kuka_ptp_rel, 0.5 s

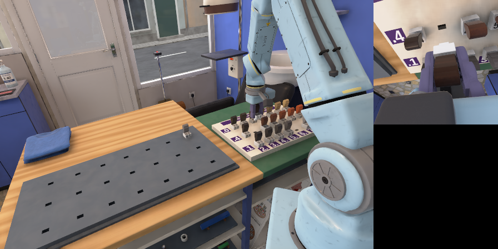R joints 50 34 -14 113 3 40 -42, 286 -406 104, 0 0 -100, -67 -75 0, 25. Torso joints 572. Base. Camera 178 362 495, 41 -78 -48, -91 -41 -10

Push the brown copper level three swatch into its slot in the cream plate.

PTP_REL {A1 2.01, A2 5.95, A3 2.65, A4 1.12, A5 4.49, A6 -8.46, A7 0.31}
GRIP(0.0)
